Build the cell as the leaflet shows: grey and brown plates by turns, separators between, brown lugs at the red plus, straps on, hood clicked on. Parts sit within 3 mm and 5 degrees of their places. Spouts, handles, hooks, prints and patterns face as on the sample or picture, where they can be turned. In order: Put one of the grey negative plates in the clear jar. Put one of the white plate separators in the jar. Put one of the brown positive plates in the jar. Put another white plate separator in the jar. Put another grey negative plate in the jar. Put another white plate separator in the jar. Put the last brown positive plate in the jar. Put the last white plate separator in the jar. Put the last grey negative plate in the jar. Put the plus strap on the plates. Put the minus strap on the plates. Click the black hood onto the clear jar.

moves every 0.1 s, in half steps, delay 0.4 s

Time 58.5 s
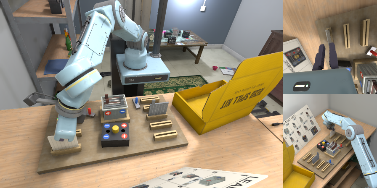C539 R448602323464592486475504597011e473540410

hold
hold
R498478501
R499454503
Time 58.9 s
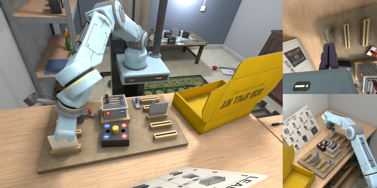C539 R448602323464592486475504597002e473540410

R507426510e505474514
R512412518e509462520
R525410536503500501500e515444536
R541416554
R553432571503502501500
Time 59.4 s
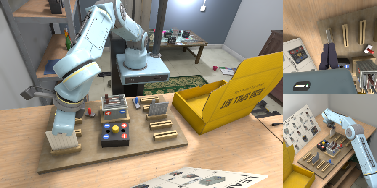C539 R448597323464592486475504597002e474539410

R556450580503502501500
R560464585503500501500
R563474590504500499500
R565488589
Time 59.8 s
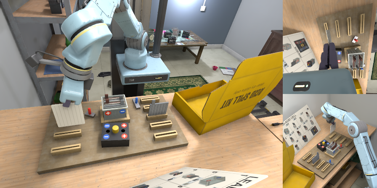C539 R455576333463592487475503597002e477526418

R561500584503500501500
R551508572503500501500
R542514556
R526522535
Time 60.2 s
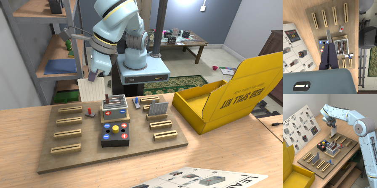C539 R469569352463592489475501597002e482509435

R513522520
R504516507
hold
hold
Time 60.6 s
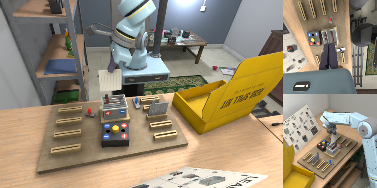C539 R479571366463592490475500597002e488501448

R500500500
R500502500
R500510500
R501520502503500501500
R502524499
R502526499
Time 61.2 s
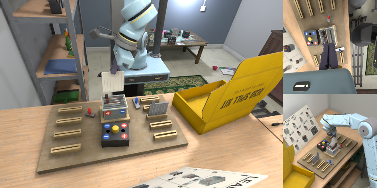C539 R480573368463592490475500597002e488500449

R500526500
R498528501e491508490
R500536500
R500544500
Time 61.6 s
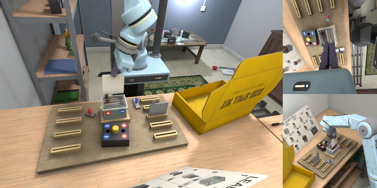C539 R480577368463592492475499597002e488501447

R502552499
R500554500
R500548500
R500540500
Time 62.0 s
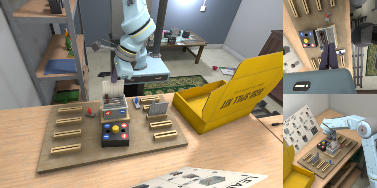C539 R480584368463592492475499597002e487503445

R500528500
R500514500500500500510
R500504500500500500506
R500502500
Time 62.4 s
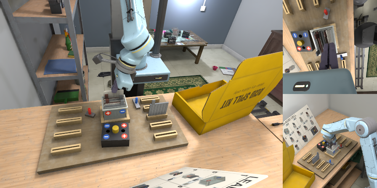C539 R480595368463592492475499597002e486505440

hold
hold
hold
R501484502
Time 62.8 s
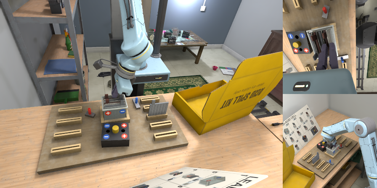C539 R480599368462592492475499597012e485507438

R504468502497500499500
R518462498487496495500
R535466491477490487505
R556474486468488466500
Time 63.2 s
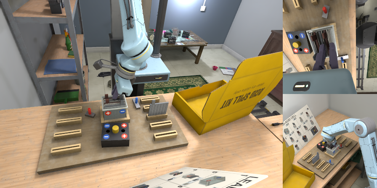C539 R480599368463592492475499597012e485507438

R574482484466488446500
R578490486484494434500e435504518
R580494490507498428500e411530486
R577498492531498438500e418550454
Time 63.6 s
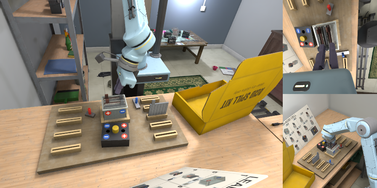C539 R484592367467593482472509596013e486503445

R575500497548494453500
R568506497550490474500
R553512500540490492500
R539514500526492499500
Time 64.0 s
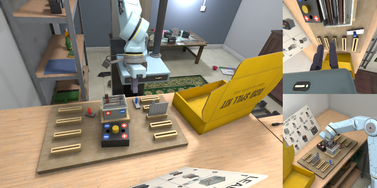C539 R501589364512595470478532592017e474503449

R522518497
R509514499503500501500
hold
hold
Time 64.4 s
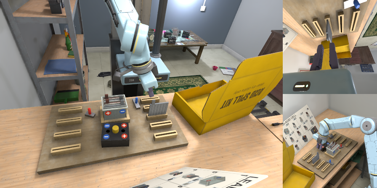C539 R515590364533594503477505597017e469515433

hold
hold
R500516500
R500530500500498500500
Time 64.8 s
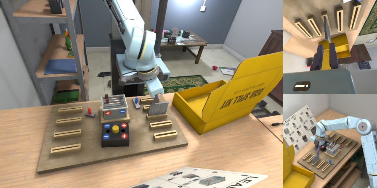C539 R519593364532594508476500597017e471517430

R499534496
R501526494
R502514496
R502504499
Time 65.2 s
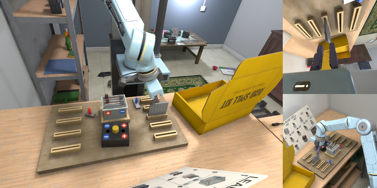C539 R518595364532594508476500597017e471518429

hold
R500500500500500500483
hold
hold
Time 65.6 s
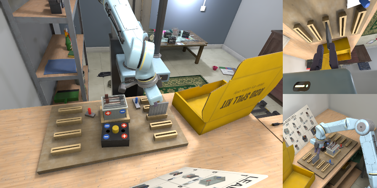C539 R519600363532594509475500597017e470520427

hold
hold
hold
hold
hold
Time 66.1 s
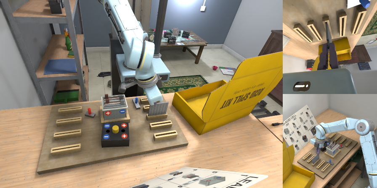C539 R519600363532594509475500597005e470520427

R500478500
R500456500500504500500
R498440501500518500500
R496438498500534500500
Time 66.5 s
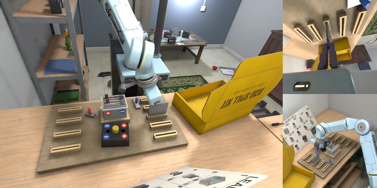C539 R519600363532594508475500597004e470520427

R493442497499558498500
R492452498499578498500
R487458499502588499500
R484462498502588499500
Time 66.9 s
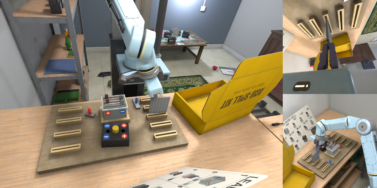C539 R518590363533594506484500599004e472517430

R480464499501590502500
R478464503501590502500
R475468502500588500500
R472472505500586500500
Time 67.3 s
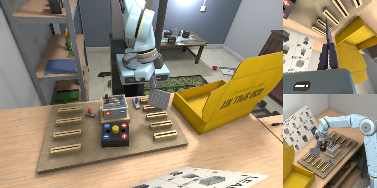C539 R516580362531594486542500591004e478507442

R469474504500586500500
R467476505500586500500
R465480509500586500500
R463482510500586500500
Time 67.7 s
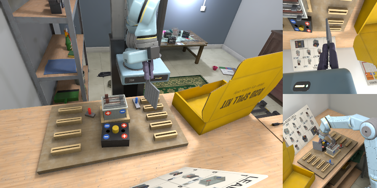C539 R511573363515594470590500544004e488499453

R462486511500586500500
R459490511500588500500
R459494511500588500500e508506483
R458498514502590499500
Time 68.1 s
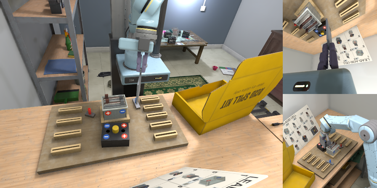C539 R503568364494594467598500481004e496496458

R457506515500580500500
R460512515501566502500
R469518511500544500500
R480524506500524500500
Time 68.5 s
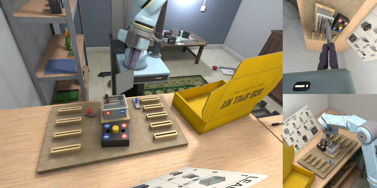C539 R494566367475594478565500424004e500496457

R491518504
R497506499501502502500
hold
hold
